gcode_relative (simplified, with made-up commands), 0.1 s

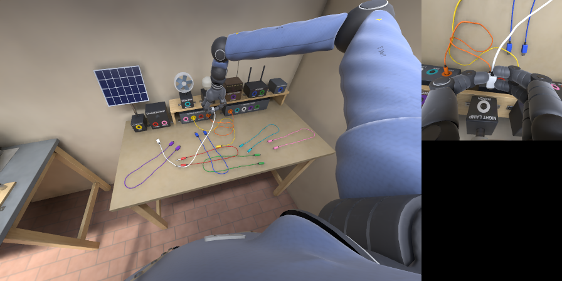R 820 -227 1015, 18 4 -98, -11 99 2, 8, tips 0 -17 160, 15 11 159, -15 16 161. Base. Head -15 49. Camera 131 -28 1562, 63 -16 -76, -26 -97 0

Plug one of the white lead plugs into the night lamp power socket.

G91 G1 X13.7 Y-0.3 Z-1.1 A0.0 B0.0 C0.0 S0.0
M100 (base) -0.1 -0.1 0.0
